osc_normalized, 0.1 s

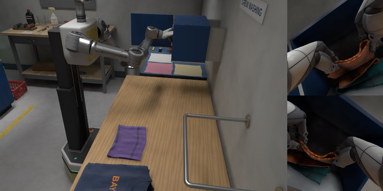R 734 200 1224, 63 11 -77, 77 -4 63, 0, tips 17 44 135, 27 57 137, 5 47 132, -11 51 132. L 732 332 1224, 83 -8 -55, -55 -7 -83, 1, tips 16 -38 135, 26 -55 136, 7 -57 136, -11 -51 132. Base. Camera 722 -1504 1749, -13 85 -51, 99 15 1

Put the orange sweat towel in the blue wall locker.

[-0.072, 0.000, 0.007, -0.003, 0.004, 0.001, 1.00, 0.000, 0.000, 0.000, 0.000, 0.000, 0.000, 0.000, 0.000, 0.000, 0.000, 0.000, 0.000, -0.075, -0.003, 0.007, 0.000, 0.000, 0.000, 1.00, 0.000, 0.000, 0.000, 0.000, 0.000, 0.000, 0.000, 0.000, 0.000, 0.000, 0.000, 0.000, 0.000, 0.000, 0.000]
